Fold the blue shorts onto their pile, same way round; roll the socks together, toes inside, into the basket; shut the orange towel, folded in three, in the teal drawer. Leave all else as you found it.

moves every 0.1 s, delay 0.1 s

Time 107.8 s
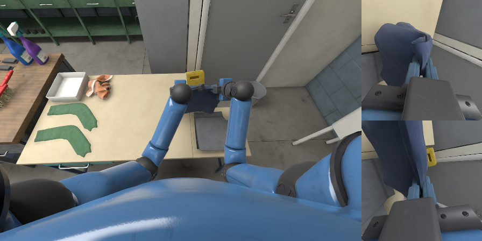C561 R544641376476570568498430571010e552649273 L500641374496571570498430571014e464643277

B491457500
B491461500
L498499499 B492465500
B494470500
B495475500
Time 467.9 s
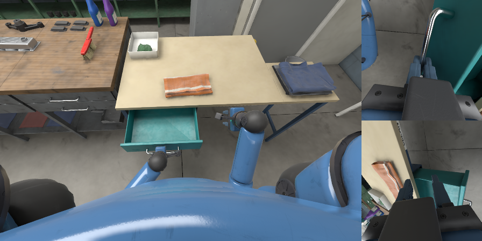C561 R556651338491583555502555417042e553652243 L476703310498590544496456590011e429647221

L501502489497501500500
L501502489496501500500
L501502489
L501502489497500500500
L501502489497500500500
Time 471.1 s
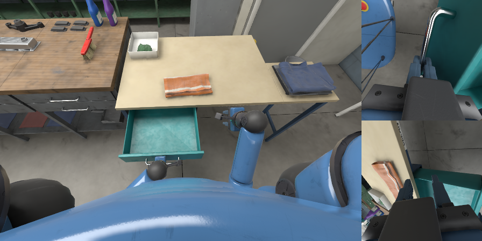C561 R556651338491583555502555417042e553652244 L477703295498595533496467594011e421645219

hold
hold
L500500499500500500505
L500501496499500500500
L500502495498500500510
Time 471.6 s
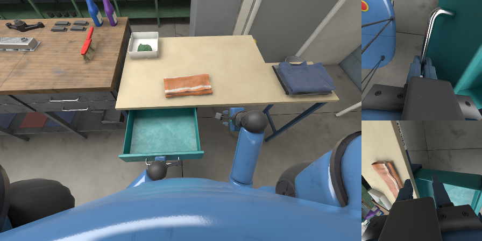C561 R556651338491583555502555417042e553652244 L477703295498595533496467594011e421645219

L500502494498501500504
L500502495498501500510
hold
L501498498
R500500501 L501495494
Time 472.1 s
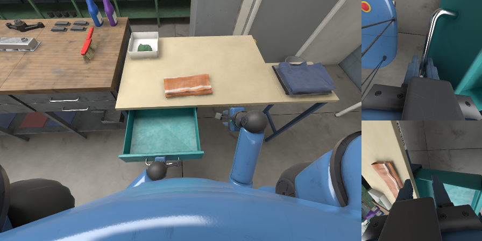C561 R556651338491583555502555417042e553652244 L477704293499595530496470595022e421645219

R499500502 L501489494
R499499502 L500483492
R499499503 L500477491500500500500
R499499504 L501473492
R498499507500500500504 L501472496501500500504
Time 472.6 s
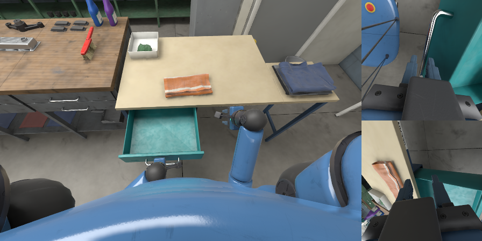C561 R556651340491583555502555417042e553652245 L477695290498595531496469595022e418644219

R497500510 L500470501502500500500
R497501512500500500506 L500469506502500500507
R497500512 L500470508502499500500
R497499512500500500503 L500472509502499500503
R497499513 L501476509502500500500
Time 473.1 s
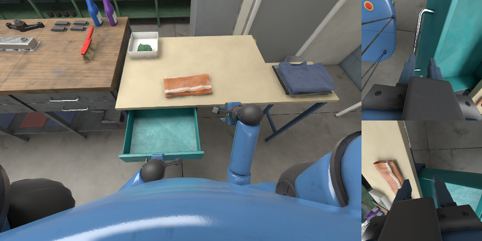C561 R554651346491583555502555417051e554652250 L477679292499594534495466594032e419645221

R497500513499499500500 L501480511502500500503
R497501513 L501483516502499500500
R497501513499499500503 L501484520502499500503
R497501513498499500500 L502485523502500500500
R497501513498499500500 L502486526502500499504
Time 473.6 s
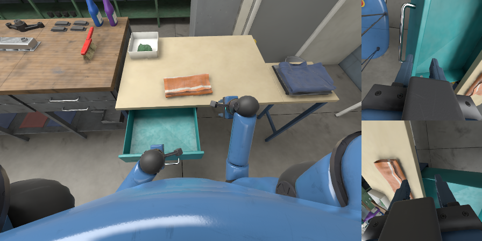C561 R553652353491584553504553415054e555652258 L478668300499593537495463593038e428648225

R497501513499498500500 L502487529
R497502514499498500503 L502488531501499500503
R497502514498499500500 L502489533502499500500
R497502514498499500500 L502491533502500499503
R497502514 L502493532502500499500
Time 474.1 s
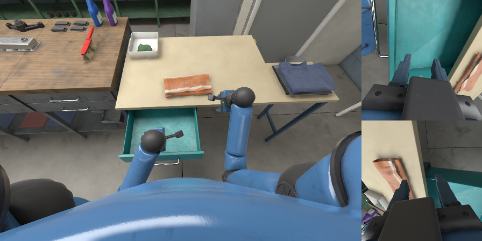C561 R551653361489586550506550414057e555650267 L479662317500592540493460591048e441651237

R497502513499499500503 L502495531502499500503
R497502514498499500500 L502497530
R497502514 L503499529501500499500
R497502514499499499500 L502500528
R497502514 L502500528500499500504
